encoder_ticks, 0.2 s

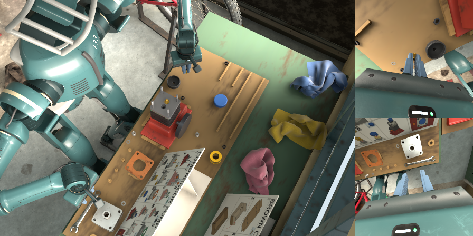R joints 93 86 -83 133 -82 97 -131, 303 -329 217, -1 0 -100, -2 -100 0, 32. L joints 95 74 -119 130 75 -71 12, 321 292 71, 1 0 -100, -72 -69 -1, 7. Torso joints 386. Base. Camera 750 -527 1696, -20 35 -91, 87 48 -1
3110,3029,1100,3566,1111,3154,556,32,3134,2887,696,3525,2902,1243,2186,7,386,0,0,2048

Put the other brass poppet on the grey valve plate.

3110,3029,1100,3566,1111,3154,556,32,3227,2911,757,3543,3019,1138,2151,0,386,0,0,2048
